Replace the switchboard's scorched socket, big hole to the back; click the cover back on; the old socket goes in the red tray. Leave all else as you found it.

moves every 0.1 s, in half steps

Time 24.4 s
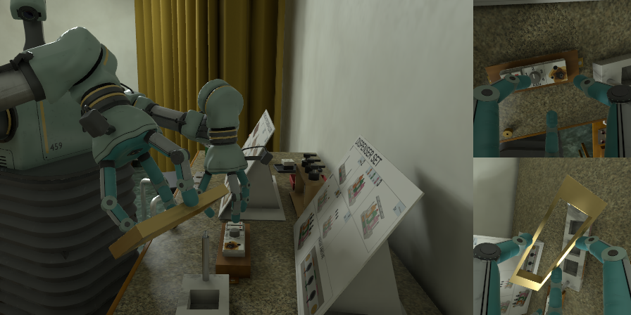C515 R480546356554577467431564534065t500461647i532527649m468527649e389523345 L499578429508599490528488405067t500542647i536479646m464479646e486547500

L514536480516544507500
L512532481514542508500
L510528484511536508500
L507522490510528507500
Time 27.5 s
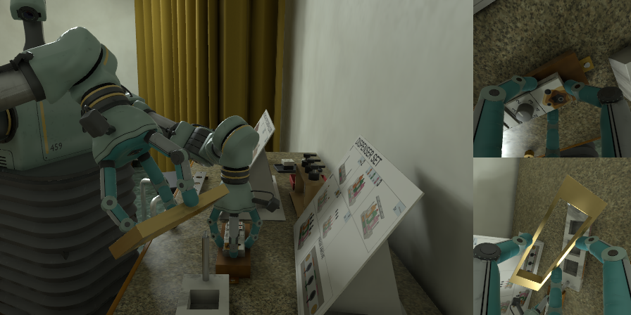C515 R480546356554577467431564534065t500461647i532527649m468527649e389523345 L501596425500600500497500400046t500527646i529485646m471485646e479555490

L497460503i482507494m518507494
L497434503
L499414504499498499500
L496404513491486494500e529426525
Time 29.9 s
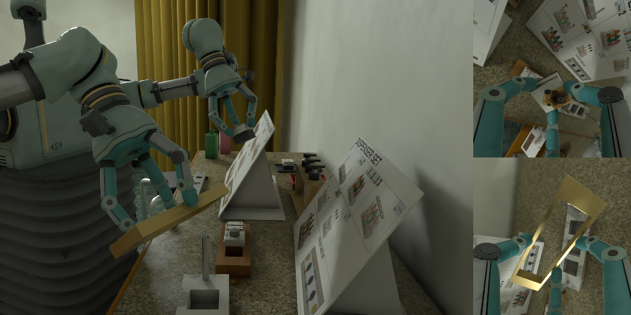C515 R480546356554577467431564534065t500461647i532527649m468527649e389523345 L504535458540587471583452471046t500527645i529484646m471484646e490510539

L514460561480454503500i480506493m520506493
L514460561480454503500
L514464561482454505500
L515464562482456505500
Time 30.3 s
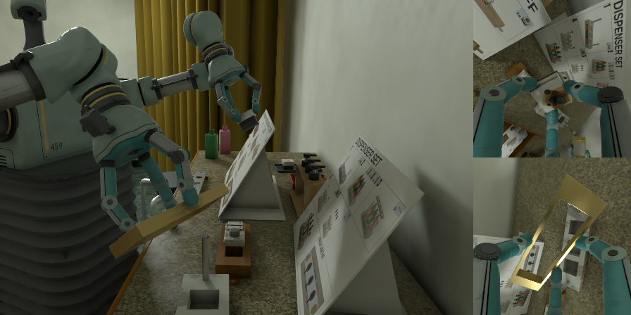C515 R480546356554577467431564534065t500461647i532527649m468527649e389523345 L507529467545585473588452499046t500527645i529484646m471484646e488505548

L515466562482456505500e484486548
L515468562480456503500
L515470562480454503500
L514472563480454503500
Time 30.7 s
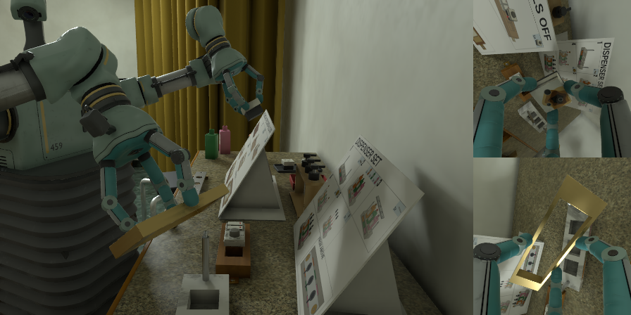C515 R480546356554577467431564534065t500461647i532527649m468527649e389523345 L510524477550583476586456526046t500527645i529484646m471484646e484502556

L515474565480454503500
L515476565480456503500t500493498i481505494m519505494
L517478566480456503500
L517482566480456503500
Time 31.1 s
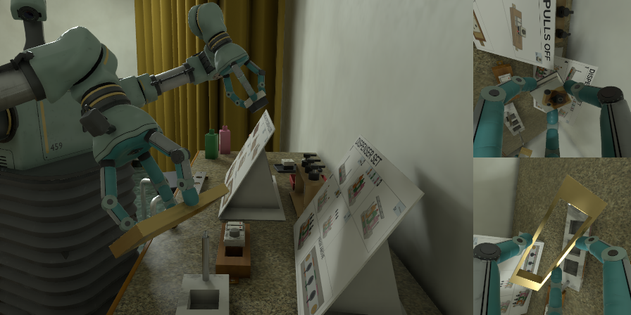C515 R480546356554577467431564534065t500461647i532527649m468527649e389523345 L513520488554582480577462552046t500527645i529484646m471484646e481499565

L517484566479454502500
L517486566479454502500
L515486568479454502500
L517488569479456502500
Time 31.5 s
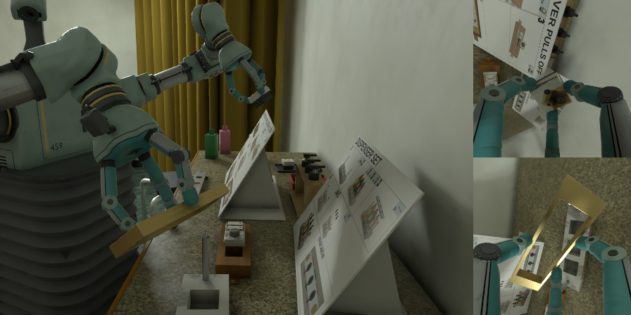C515 R480546356554577467431564534065t500461647i532527649m468527649e389523345 L516518499558580484561471574046t500527645i529484646m471484646e476498572

L517490569479456502500
L517492569479456502500
L517494569480456503500
L517494569480456503500
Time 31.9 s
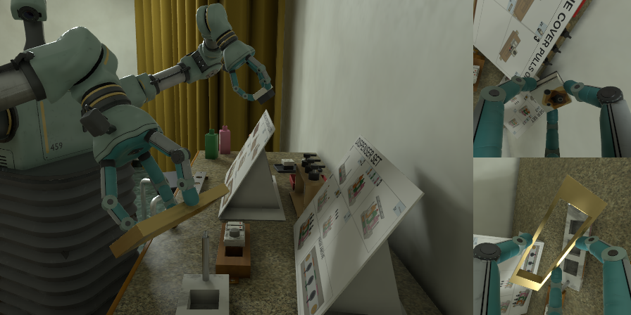C515 R480546357554577467431564534065t500461647i532527649m468527649e389523345 L520517510560579490541481589046t500527645i529484646m471484646e472499579

L517494569479454502500
L517494569479454502500t500494498i480505493m520505493
L517492569480454500500
L517494569480456500500
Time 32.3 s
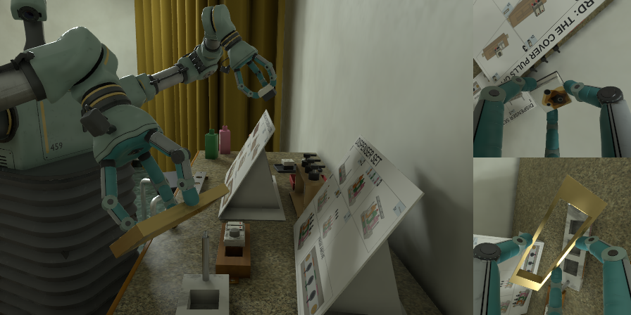C515 R480546357554577467431564534065t500461647i532527649m468527649e389523345 L523516522561579496516493598046t500527645i529484646m471484646e469500585

L517494566482458502500
L514494558482462502500t500495498
L511494546486470503500
L505496530492480500500
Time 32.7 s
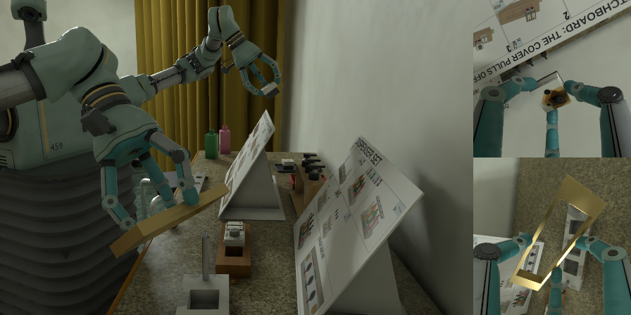C515 R480546357554577467431564534065t500461647i532527649m468527649e389523345 L526516532560580501494503600047t500527645i529484646m471484646e466501589

L502496516
hold
hold
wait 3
L496496496
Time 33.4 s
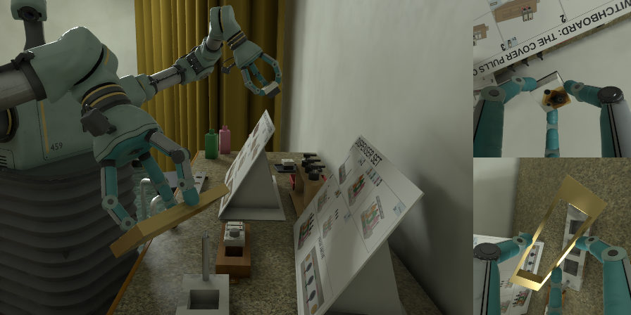C515 R480546357554577467431564534065t500461647i532527649m468527649e389523345 L526516534560580502490505599047t500527645i529484646m471484646e465501589

Li480504493
hold
hold
Lt500496499
Lm520504493
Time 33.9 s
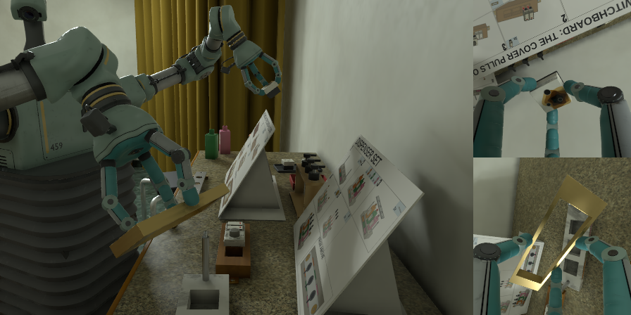C515 R480546357554577467431564534065t500461647i532527649m468527649e389523345 L526516533560580502490505599047t500527645i529483646m471484646e466501589

hold
B499502499
B496506496
B491513491
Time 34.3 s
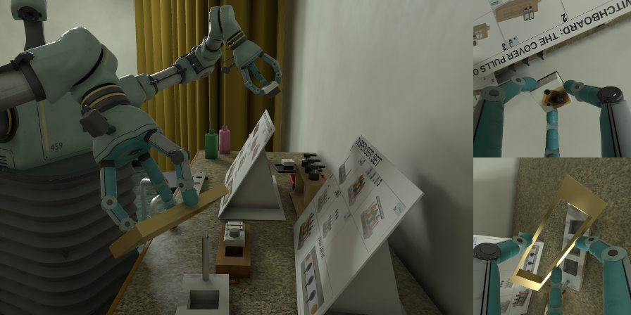C515 R479546357554577467431563535065t500461647i532527649m468527649e389523346 L526516533560580502490504599047t500527646i529483646m471483646e466501590

B486522487
B482530482
B478536478
Lm521504493 B474542474
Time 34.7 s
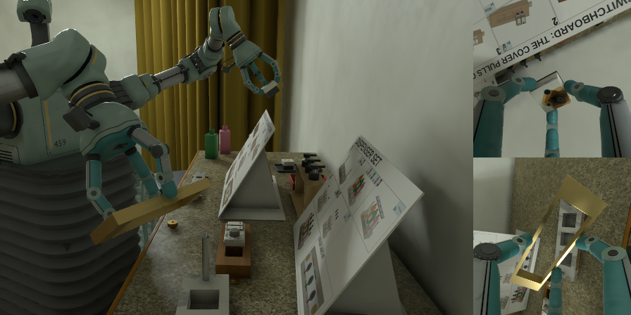C515 R471546365553577464433564538065t500461647i532527649m468527649e380523358 L526516539560580499495505600047t500527646i529483646m471483646e469501598

Li479504493 B470548471
B467554468
B465558465
B464561463
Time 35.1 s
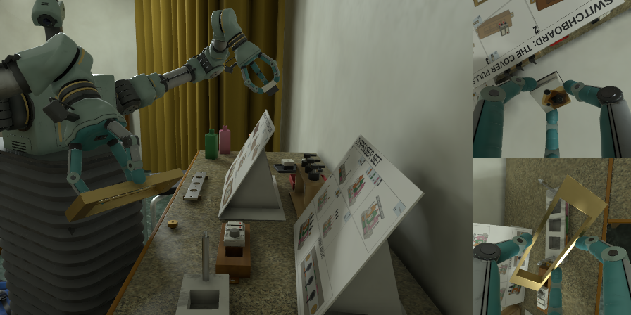C515 R457546380549577460436564544065t500461647i532527649m468527649e366523382 L527515549560580494504504600047t500527646i529483646m471483646e475501613

B462563462
B461565461
B461565460
B462565461
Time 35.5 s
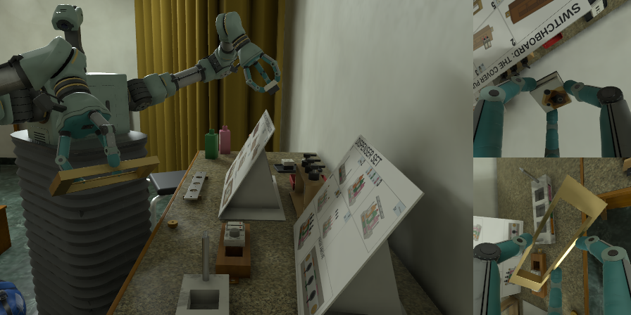C515 R442546402545577454442564550065t500461647i532527649m468527649e351523413 L530516562559580487515505599047t500527646i529483646m471483646e485501631

B462563462
B464560464
B466556466
B468552468
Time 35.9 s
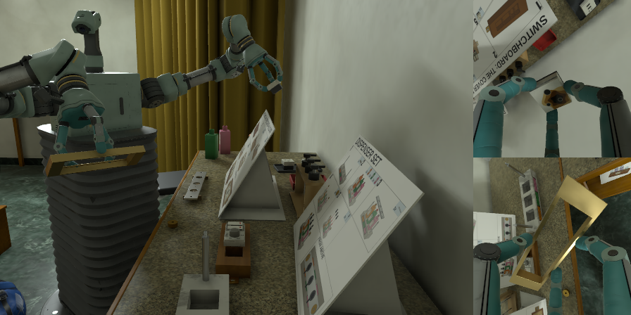C515 R430545424540577450447564556065t500461647i532527649m468527649e341523444 L534516574557580481525505597047t500527646i529483646m471483646e497501646

B471548471
B475542475
B479535479
R497500497 B483527483
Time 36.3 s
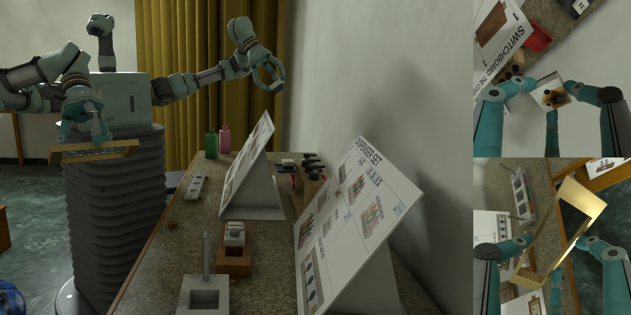C515 R423545440536577447451564560065t500461647i532527649m468527649e335523466 L538516582556580477532505595047t500527646i529483646m471483646e506501657

L493496496500500500500t500497499 B487520487
B492512492
hold
hold
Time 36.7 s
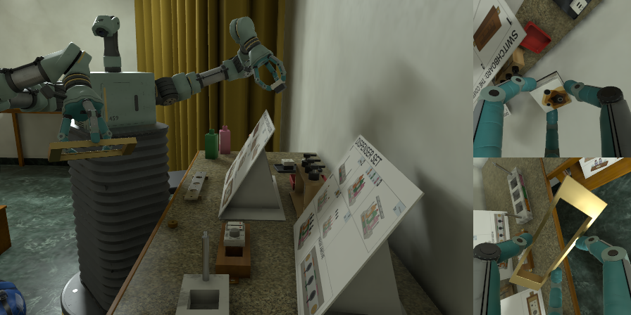C515 R420546445534577446453564561065t500461647i532527649m468527649e333524474 L539516584555580475534505594047t500527646i529483646m471483646e509501660

hold
L499496501
hold
hold
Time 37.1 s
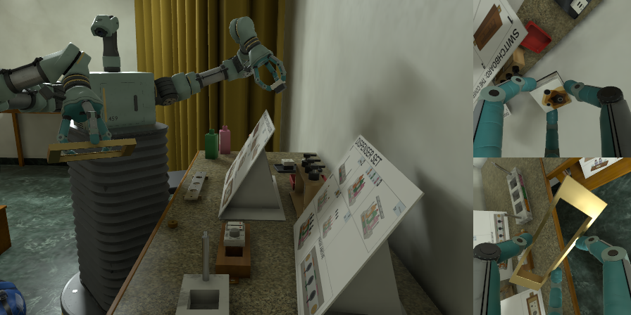C515 R420546445534577446453564561065t500461647i532527649m468527649e333523474 L539516583555580476534505594047t500527646i529483646m471483646e509501660

hold
hold
hold
hold
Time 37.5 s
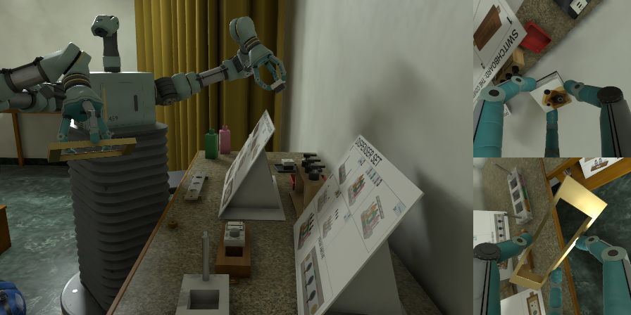C515 R420546445534577446453564561065t500461647i532527649m468527649e333523474 L539516583555580476534505594047t500527646i529483646m471483646e509501660

hold
hold
L501500501496494504500
L507506501490488510500
L516512501486480517500
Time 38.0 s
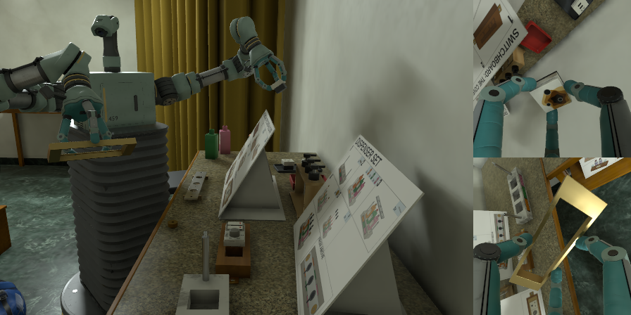C515 R420546445534577446453564561065t500461647i532527649m468527649e333523474 L539516583554581476532507595047t500527646i529483646m471483646e509501660

L521518501481474523500
L524520501478470526500
L524520501475468526500
L524520501475468526500
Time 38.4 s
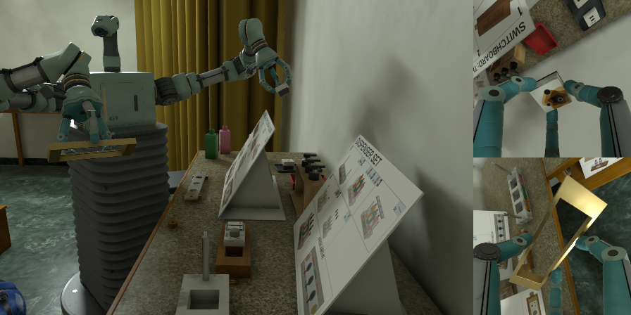C515 R420546445534577446453564561065t500461647i532527649m468527649e333523474 L543520583547585474515521597047t500527646i529483646m471483646e509503661

L524520501475468526500
L524520501478468526500
L526520502478468526500
L524522501476468527500
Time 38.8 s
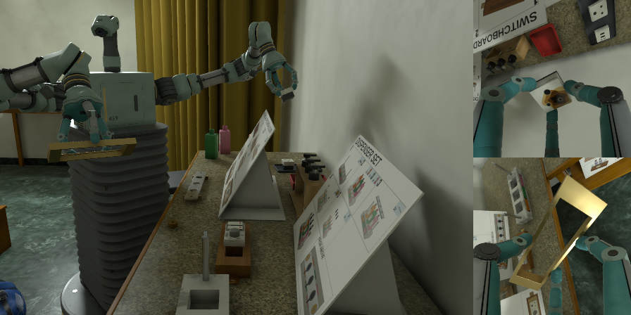C515 R420546445534577446453564561065t500461647i532527649m468527649e333523474 L547524583539587471493535594047t500527646i529483646m471483646e510505661

L524524501476468527500
L523524500476468527500
L524528498478466526500
L525530497479466527500
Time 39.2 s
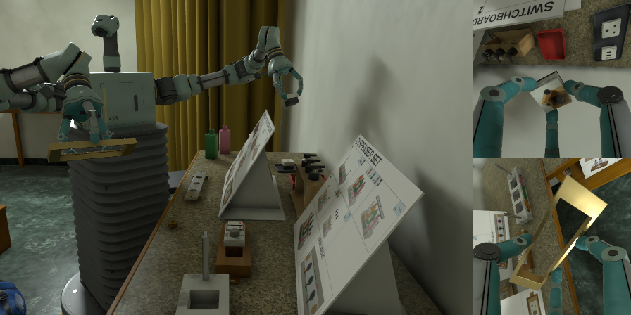C515 R420546445534577446453564561065t500461647i532527649m468527649e333523474 L551528583531589465470544585047t500527646i529483646m471483646e510508662

L525532494481466526500
L524534493482466527500
L522536491482466527500
L524542490484464529500
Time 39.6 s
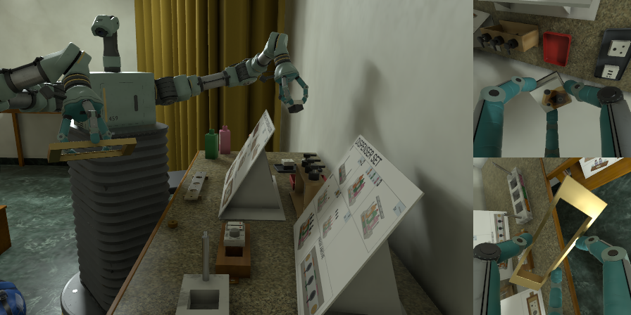C515 R420546445534577446453564561065t500461647i532527649m468527649e333523474 L556534581524589461448545572047t500527646i529483646m471483646e511510661

L524544487486464529500
L524550484488464530500
L522554480491464530500
L524560476491464530500
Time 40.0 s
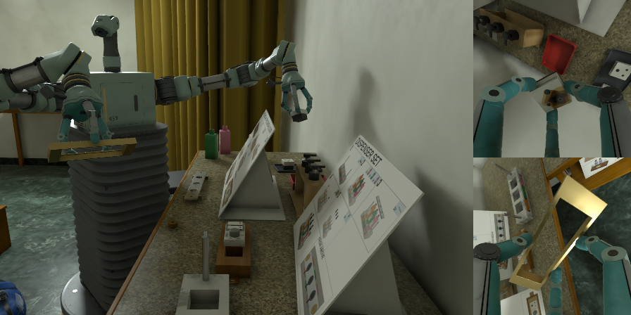C515 R420546445534577446453564561065t500461647i532527649m468527649e333523474 L560543579517590459427539556047t500527646i529483646m471483646e512512658

L522564471493464530500
L522568471496464530500
L522570469498464531500
L521574467498464531500
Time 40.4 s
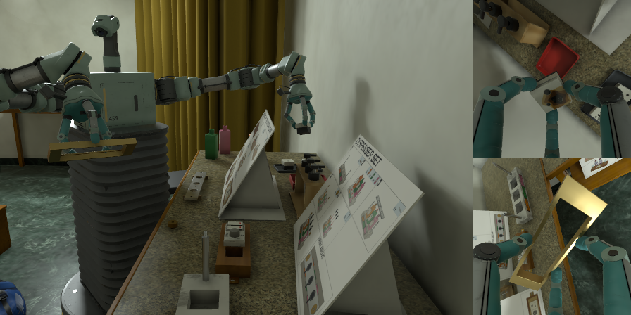C515 R420546445534577446453564561065t500461647i532527649m468527649e333523474 L564554574509591459411526538047t500527646i529483646m471483646e514515651

L521578464496464530500
L519586460496462527500
L519592457498460526500e507534432
L515600453496460521500e509536431
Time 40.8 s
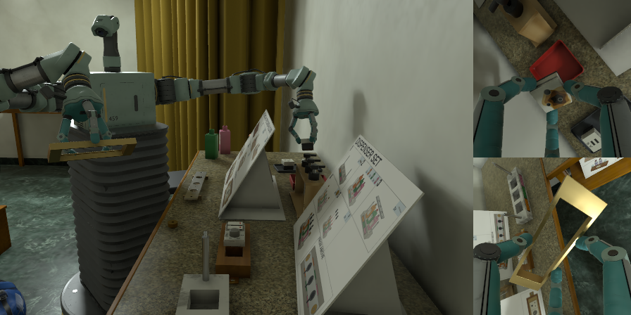C515 R420546445534577446453564561065t500461647i532527649m468527649e333523474 L567568567502591459402511518047t500527646i529483646m471483646e516520642

L513600452496460518500
L508590457496466513500
L505568466497472509500
L502540480499484504500
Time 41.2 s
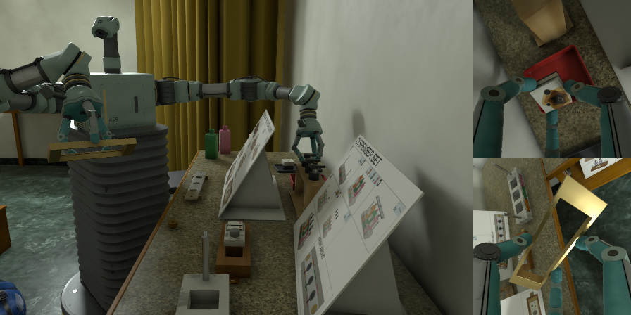C515 R420546445534577446453564561065t500461647i532527649m468527649e333524474 L569584560502591458400501498047t500527646i529483646m471483646e517526633

hold
hold
hold
hold
L500512500
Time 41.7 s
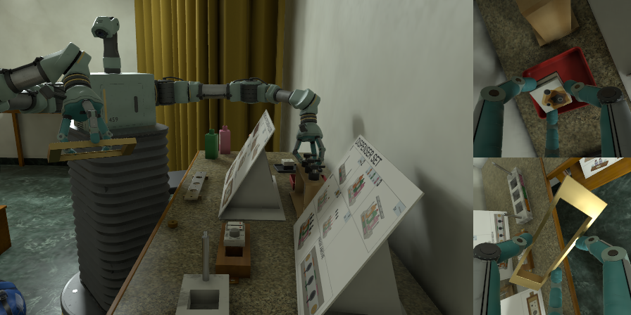C515 R420546445534577446453564561065t500461647i532527649m468527649e333524474 L570586558503591458400500495047t500527646i529483646m471483646e517527632

L501526499
L501536499
L499536499500500500500
L497532500
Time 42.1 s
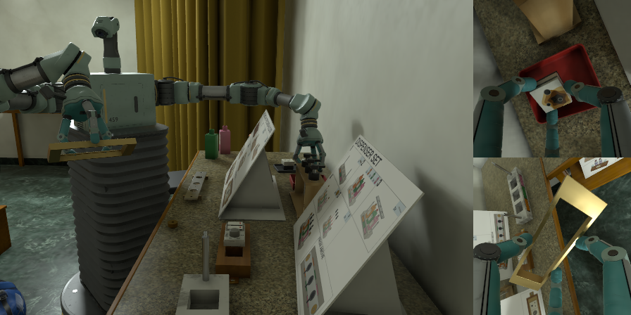C515 R420546445534577446453564561065t500461647i532527649m468527649e333524474 L570592558502591458400500495047t500527646i529483646m471483646e517530630

L497528500
L497518503
L496510501
hold
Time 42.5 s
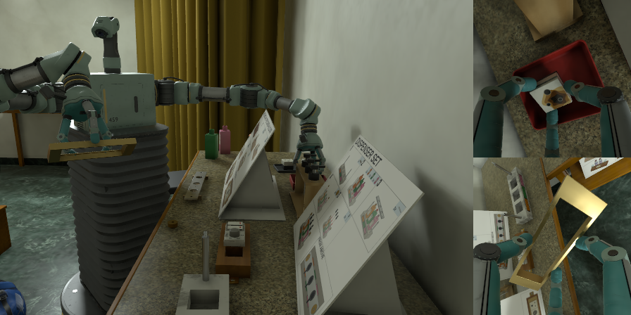C515 R420546445534577446453564561065t500461647i532527649m468527649e333524474 L570596558503591458400500495047t500527646i529483646m471483646e516532630

hold
hold
Lt500498500i485505495m515505495
Lt500499500i494501499m505501499
Lt500501500i500499500m499500500
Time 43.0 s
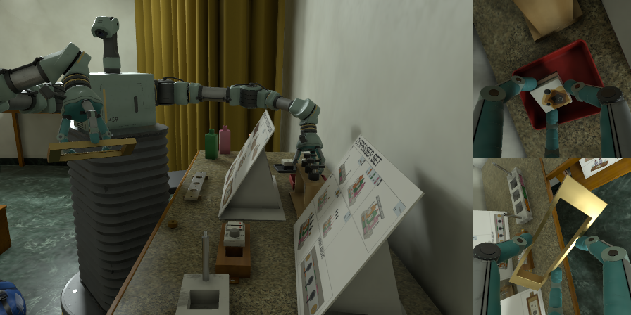C515 R420546445534577446453564561065t500461647i532527649m468527649e333524474 L570596558503591458400501495048t500528646i530484646m471483646e516532630

Lt500502500i501498500m498499500
Lt500503500i502498500m497498500
Lt500504500i503498500m496498500
Lt500511500i507495499m491495500
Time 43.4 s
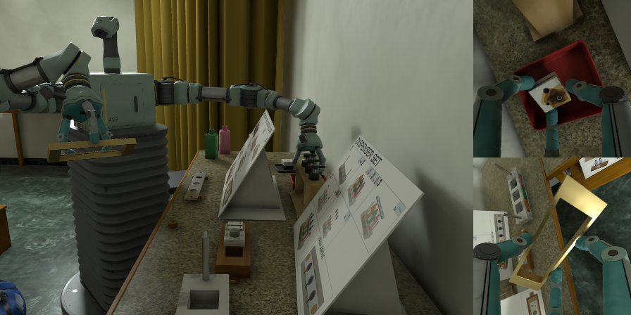C515 R420546445534577446453564561065t500461647i532527649m468527649e333524474 L570596558503591458400501495053t500531646i533482647m470482646e516532630

Lt500511500m489494500
Li502498500m488494500
Lm489495500
L500498506m490496500
